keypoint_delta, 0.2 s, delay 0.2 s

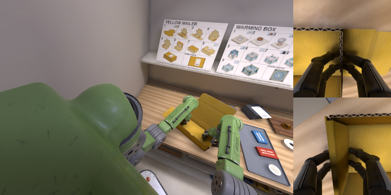R 443 718 257, 0 100 0, -66 0 75, 29, tips 19 -22 147, 18 23 147, -18 23 147, -18 -22 147. L 290 721 418, 6 100 6, -66 -1 75, 0, tips 19 3 144, 18 -9 145, -18 -6 145, -18 6 145. Base. Head 54 46. Camera 742, 0 72 69, 100 0 0

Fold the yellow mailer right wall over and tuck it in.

R503501497481501521520501478t500524488i500464483m500464483r500534483 L500501500501500501501500501t500474482i500541470m500539471r500461470 B500500500
